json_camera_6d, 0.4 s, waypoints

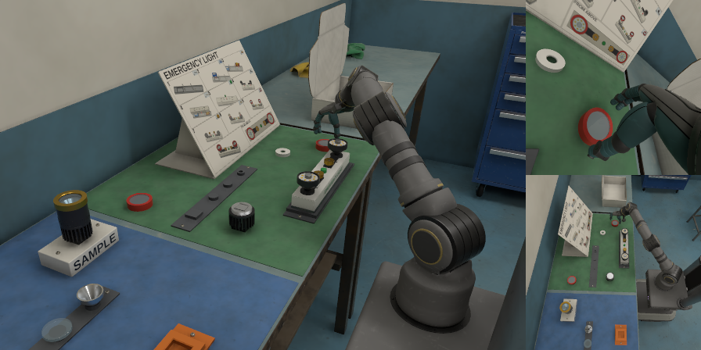R 190 -119 1368, -1 88 47, -56 -40 73, 71, tips 12 -2 104, 20 81 105, 6 81 105. Base. Camera 1357, 1 -88 -47
{"arm": {"position": [0.190, -0.119, 1.368], "rotation": [-0.829, 0.254, -0.497, -0.559, -0.395, 0.729], "gripper": 0.071, "thumb": [0.012, -0.002, 0.104], "index": [0.020, 0.081, 0.105], "middle": [0.006, 0.081, 0.105]}, "base": [0.000, 0.000, 0.000]}

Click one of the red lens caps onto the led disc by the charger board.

{"arm": {"position": [0.188, -0.096, 1.381], "rotation": [-0.829, 0.254, -0.498, -0.559, -0.394, 0.729], "gripper": 0.052, "thumb": [0.012, 0.010, 0.104], "index": [0.020, 0.070, 0.105], "middle": [0.006, 0.071, 0.105]}, "base": [0.000, 0.000, 0.000]}
